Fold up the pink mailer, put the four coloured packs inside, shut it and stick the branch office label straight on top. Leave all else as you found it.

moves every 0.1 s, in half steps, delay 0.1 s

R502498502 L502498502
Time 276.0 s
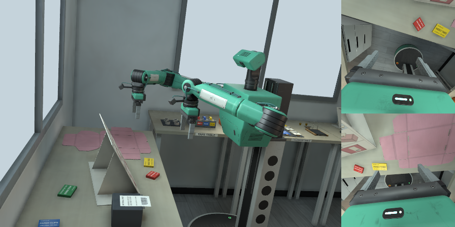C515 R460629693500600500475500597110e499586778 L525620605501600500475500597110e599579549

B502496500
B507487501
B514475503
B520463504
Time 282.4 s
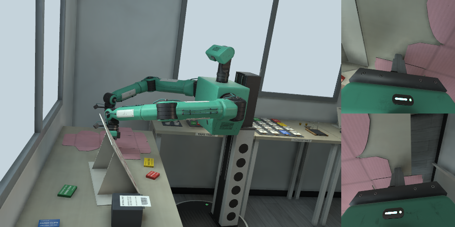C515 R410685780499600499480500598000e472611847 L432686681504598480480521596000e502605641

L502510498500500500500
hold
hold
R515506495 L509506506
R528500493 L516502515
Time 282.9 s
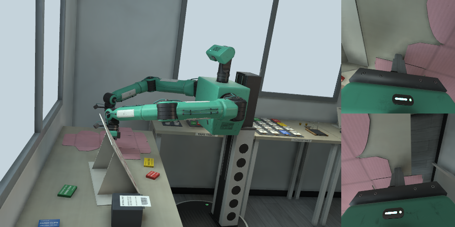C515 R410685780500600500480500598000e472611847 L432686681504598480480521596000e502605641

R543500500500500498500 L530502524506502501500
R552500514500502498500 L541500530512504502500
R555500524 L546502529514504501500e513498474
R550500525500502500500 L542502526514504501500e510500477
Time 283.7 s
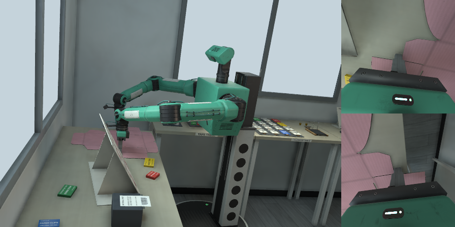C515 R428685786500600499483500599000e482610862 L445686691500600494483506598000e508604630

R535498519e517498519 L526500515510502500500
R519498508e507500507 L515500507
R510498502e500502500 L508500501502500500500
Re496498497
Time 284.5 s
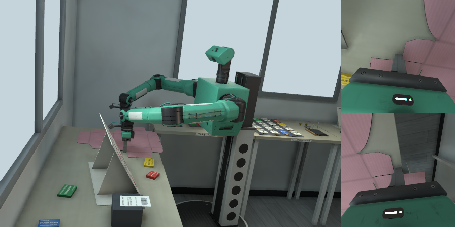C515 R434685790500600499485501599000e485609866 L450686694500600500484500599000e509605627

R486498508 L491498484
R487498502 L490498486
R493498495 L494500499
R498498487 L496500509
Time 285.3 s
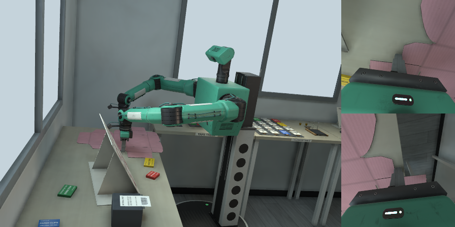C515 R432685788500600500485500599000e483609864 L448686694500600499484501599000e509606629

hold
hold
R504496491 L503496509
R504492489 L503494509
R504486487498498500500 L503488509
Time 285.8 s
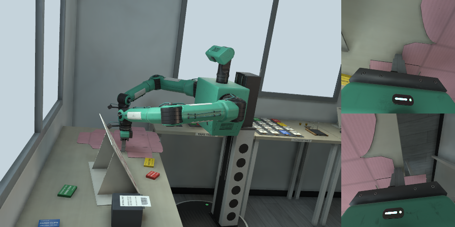C515 R432685788500600501485499599000e483609864 L448686694501600498484502599000e508605629

R504482487 L503482509
R505476485 L500476512
R505472485 L499472514
R505472483 L501470516
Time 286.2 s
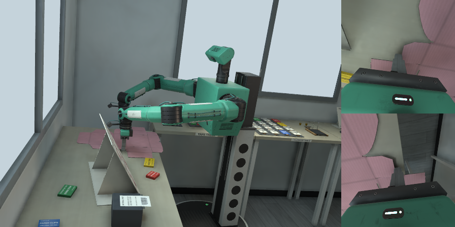C515 R432682788500600501484499599000e483608863 L448684695501600498484502599000e508604629

R506474481 L501472518e494486509
R506474477 L500474520
R506478479 L501480518
R502494502 L505496495
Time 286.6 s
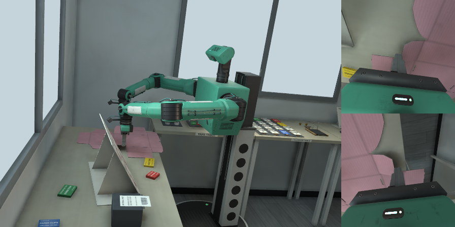C515 R432675785500600501485499599000e482606863 L447677697500600498484502599000e508600630

R499512526 L507512473
R498530532 L506528465
R500538522 L507536475
R501536506 L503536492
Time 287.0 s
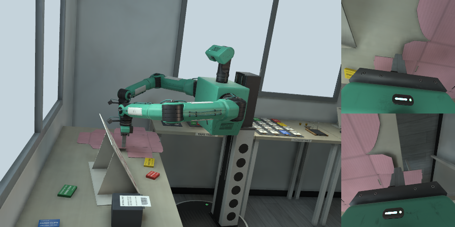C515 R432678789500600500484500599000e484607865 L448680693500600499484501599000e510602627

R501526492 L499528504
R505512483 L499514514e494506513
R506500481498500500500 L501500518502500500500e491500515
R505486485490500498500 L501486514510500502500e503500496
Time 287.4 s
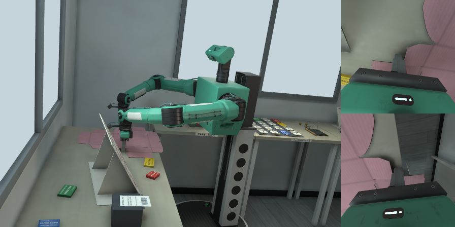C515 R432685789500600500484500599000e484609864 L448686693500600500484500599000e509606628

R504476489482500499500 L500478510520500504500
R505468485478500498500 L500468512524500504500
R506468481476500496500 L501468514524500504500
R504466478478500496500 L498468520522500504500
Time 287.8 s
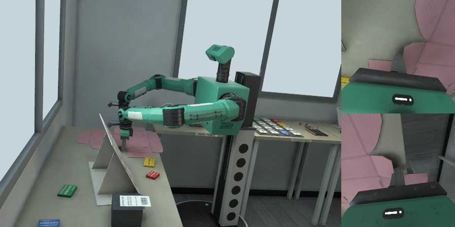C515 R432681786501599489484511598000e486609867 L448682696499599511484489598000e511606624

R507468475482500497500 L498468524520500504500
R507470471486500497500 L499470528516500503500
R508474469488500500500 L499476528510500502500
R506478465 L496480532
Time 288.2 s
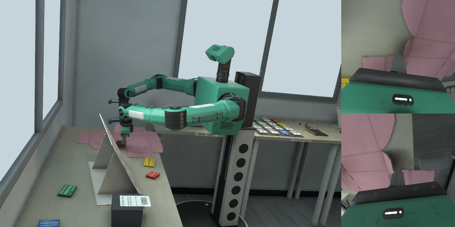C515 R433674781504597475485525596000e487609868 L447676701496597525485475596000e513607622

R507484463500500500500 L496482536
R508490459506500501500 L497488540496500499500e475490538
R508496455512500502500 L496496542490500498500e471484548
R509504453516500503500 L496506544484500499500
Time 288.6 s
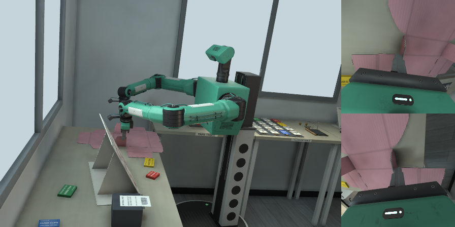C515 R434671773504597474485526595000e484608865 L445673709496597525485474595000e510606627

R510512455516500503500 L496514544482500499500
R509524461516500503500 L495524538484500497500
R508530469516500501500 L497532530486500497500
R504534476514500503500 L500536520486500497500
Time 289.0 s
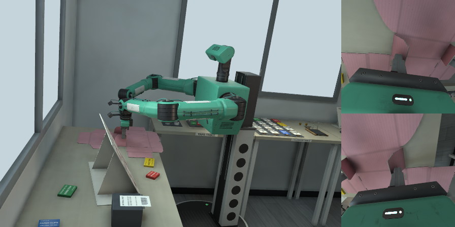C515 R436674764502599486484514598000e477608855 L444675718498599514485486598000e503604640

R503536486514500503500 L502536511486500499500
R505534497514500503500 L502532502486500499500
R504526501512500502500 L503526496488500498500
R502514502508500501500 L503514494492500499500
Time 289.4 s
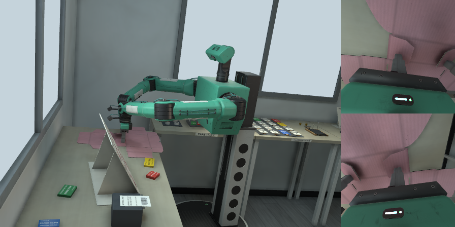C515 R436682761501600496484504599000e472610847 L444683721500600503485497599000e500606648

Le496498509
Re497500495 L503504496
hold
hold
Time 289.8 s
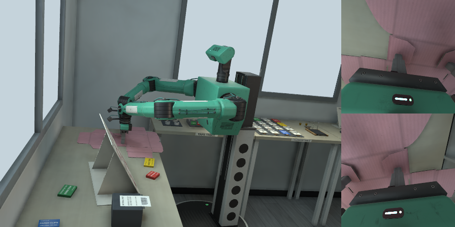C515 R436683761500600499484501599000e471610846 L443684721500600500485500599000e499606650

R501480506 L503482492
R501458514 L507458485
R503440537 L515440464
R514438559 L531438443
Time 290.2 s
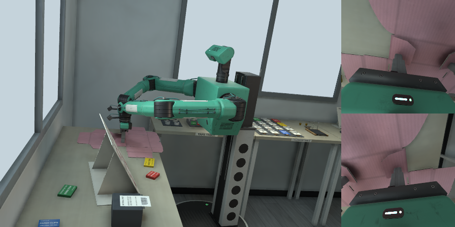C515 R436679763500600500484500599000e472608848 L444681720500600500485500599000e500603648

R536456570 L558458439e532466426
R565482569 L582480450
R582496564 L597498461
R587502559e554494561 L601504470
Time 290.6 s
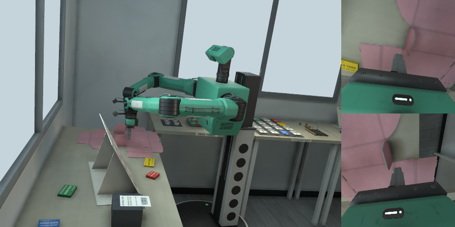C515 R444671777500600499484500599000e481605862 L455672709500600500485500599000e506596633

R590506555 L605508472
R592506553 L605508472e536498448
R590508553 L602510474e535496452
R585514548 L594516476e532502459
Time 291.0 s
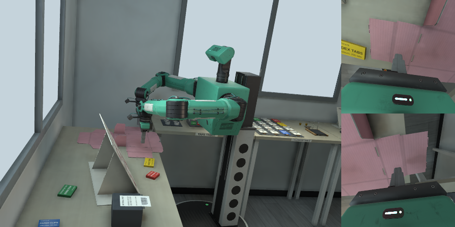C515 R462672789499600499484500599000e495604876 L477673702500600500484500599000e514595620

R567532537 L574532483
R551548523 L555548490
R528548511 L531550498
R514542501 L514544501500500500500
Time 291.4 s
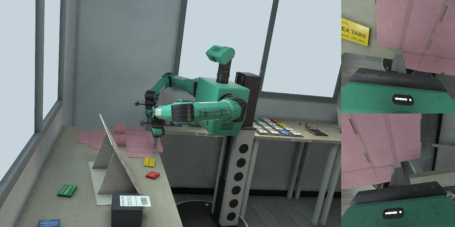C515 R478680798500600500484500599000e507607885 L494681699500600500485500599000e519600614

R505524495 L503526505
R504510489 L503512509
R505502485 L500502512
R505500485 L499500514
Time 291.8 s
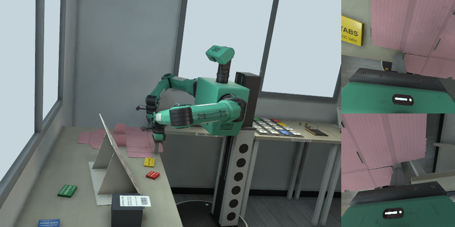C515 R478685797500600500484500599000e505608884 L495686700500600500484500599000e518602615

R503498486 L499500514
R502498488 L499500514
R503498486
hold
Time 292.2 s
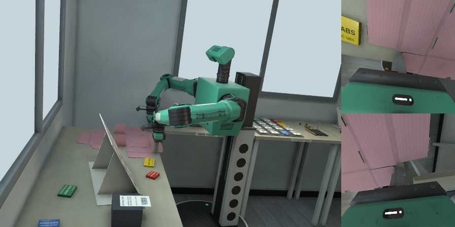C515 R479685795500600501485499599000e503609882 L495686701500600498484502599000e517602617

hold
R504494489 L500498512
R504492487 L500494510
R504486487e494488497 L500488510
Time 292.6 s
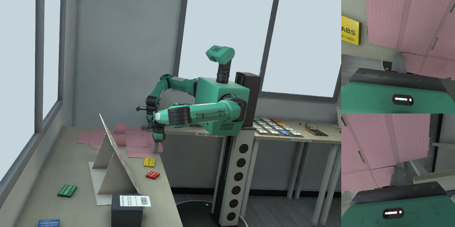C515 R479685795500600502485498599000e502609882 L494686701501600498484502599000e517602617

R504482487e496492497 L502482511
R505476485e495494495 L502476513
R505474485 L501474514
R503472482 L499472516
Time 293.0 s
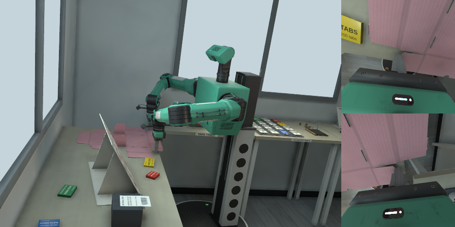C515 R479682795500600502485498599000e502607882 L494683702500600498484502599000e517600617

R504474480 L500472520
R504476478 L500474522
R504480480 L499480518e494490509
R502494502 L503496496e508496489
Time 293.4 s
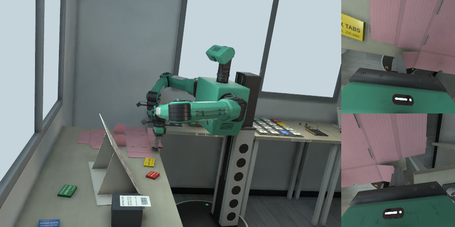C515 R479676793500600501484499599000e501606881 L494677704500600498484502599000e516597618

R497512526 L505512472e521504473
R496528532 L506528467
R500536522 L507538475
R501536506 L504538491
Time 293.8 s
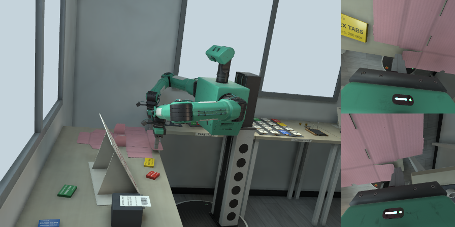C515 R478678796500600500484500599000e505606884 L495679700500600500484500599000e519598615

R501528494 L499528504
R503514484 L499514514
R506500481 L501500518502500500500
R505486483490500498500 L499486514510500502500
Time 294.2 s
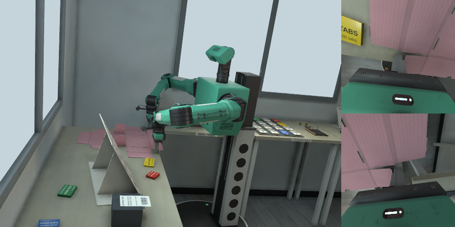C515 R478685796500600500484500599000e504608883 L495686700500600500484500599000e518602615

R504476487480500496500 L500478510518500503500
R505470485476500498500 L502472513524500504500
R506468481478500498500 L501468516524500504500
R506468477478500498500 L498468520522500504500
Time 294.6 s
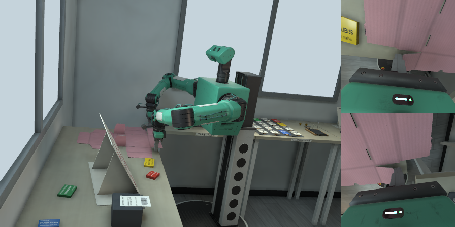C515 R479681793502599489485512598000e508607885 L494682703498599511485489598000e521603612

R505468474480500496500 L498470524520500504500
R505470472484500497500 L497472528516500503500e503494496
R506474469490500498500 L497474530510500502500e490492510
R508480465 L496478534506500501500
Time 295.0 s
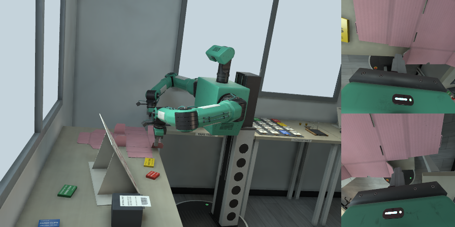C515 R480674788504597475485526595000e511605887 L494676708496597525485475596000e524603609

R509484463 L496484536
R508490459506500503500e450494471 L497490538496500499500
R508496455510500502500 L496496542488500498500
R509504453514500503500 L496506546484500497500
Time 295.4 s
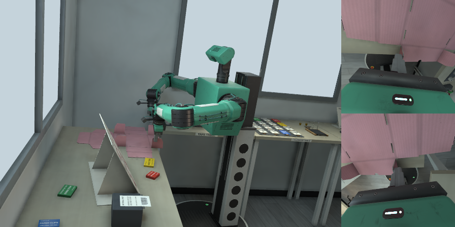C515 R481671780504597475485526595000e504605883 L492673716496597526485474595000e519602614

R508514455518500503500 L494514544482500499500
R509522461518500503500 L495524538484500499500
R508530467514500503500 L499532530486500497500
R506534477514500503500 L500536520486500497500
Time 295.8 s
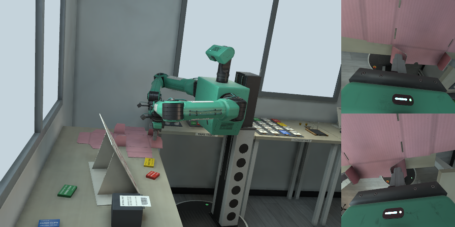C515 R482674771502599486485514598000e489607870 L490675726498599513485486598000e508600629

R504536489514500503500 L500534510488500500500
R503532496514500503500 L502532502488500500500
R502526500512500502500 L503526496488500498500e486500530
R502514502508500501500e489504484 L503516494492500499500e491498519
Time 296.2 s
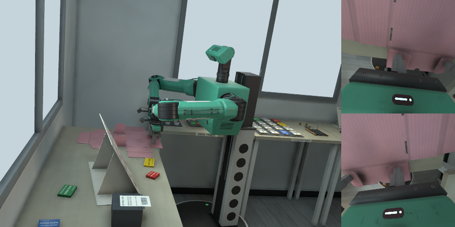C515 R483682768500600496485504599000e481610861 L490683729499600504485496599000e504603638

Re495498493
L503504496
hold
R502502500
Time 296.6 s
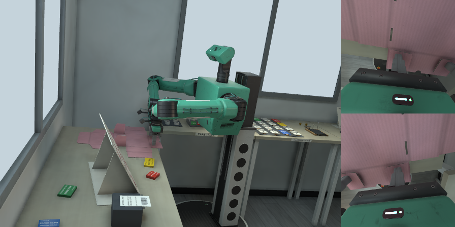C515 R483683768500600499485501599000e480611859 L490684729500600501484499599000e503602640

hold
R502498500 L503500496
R502480500 L503482496
R502454500 L503456496
R502428498 L502428498
R502420498 L504420499
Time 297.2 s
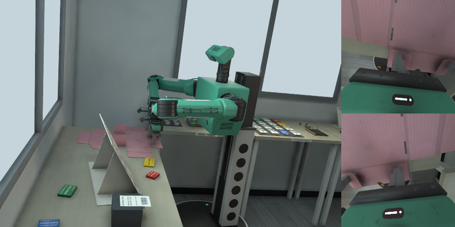C515 R483679768500600500485500599000e480609860 L490680728500600500484500599000e503600640

R502442498 L504442501
R502468498e498478500 L502468500
R502486500e499486496 L500486498
R502492498e499498496 L502492498
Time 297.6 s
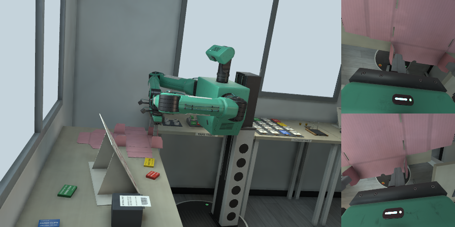C515 R483667768500600500485500599000e480603861 L490668728500600500484500599000e504593639

Re498500498
hold
hold
hold
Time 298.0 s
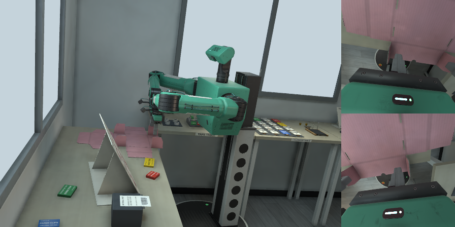C515 R483666768500600500485500599000e480602861 L490667728500600500484500599000e504593638

hold
R502500500 L500500498
hold
hold
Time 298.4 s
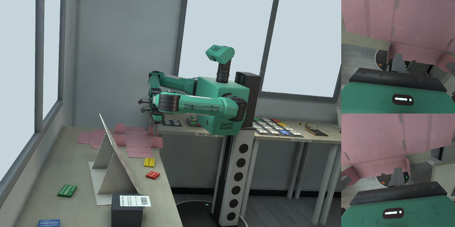C515 R483666768500600500484500599000e480602861 L490668728500600500484500599000e504593638

hold
R481502492500500500510 L510498502497514504510
R457508488500500500527 L517496505495530507511e496484513
R436512482 L519494506494536509500
R420516479498500500517 L519494506494538511506
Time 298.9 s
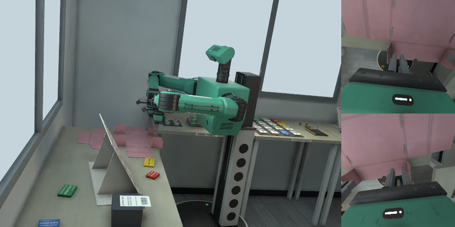C515 R478667767500600500484500599027e480603860 L492667729497600498495501600011e503591640

R413520476 L517494505494538511500
R417528477498500502504 L519494506494536509506
R442546483 L519496506494536509500
R471560491e489520482 L517496505494536509506
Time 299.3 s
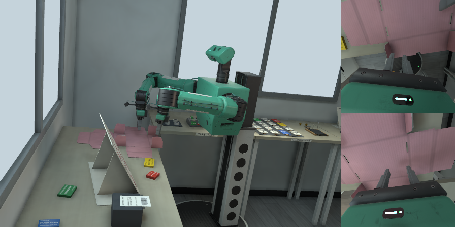C515 R460672762501600498484502599048e476605854 L495666730489599496523506597023e503588643

R491556496e494518489 L517498505494536509500
R498542498 L515500505492536511506
R502532498 L513504504492536511500
R504524501 L513508504490534510506
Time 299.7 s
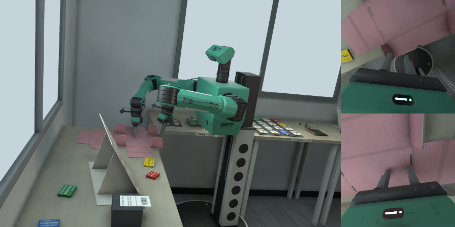C515 R456684761500600498484502599048e475609852 L498666732481598495548514587035e502585646

R504520501 L512512502490534510500e496486524
L508514503488534510506
L506516503488534512500
L506518503488534512505
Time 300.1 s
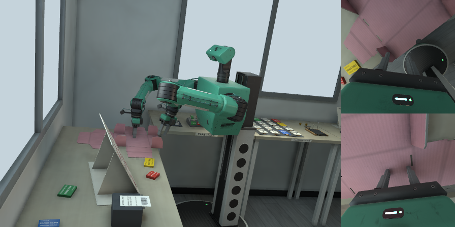C515 R456684761499600499484501599048e474610851 L501669733470595493569526568047e500582653

L504522503486534512500
L504526503486534512504
L499530504486532512500
L497534506484532509503
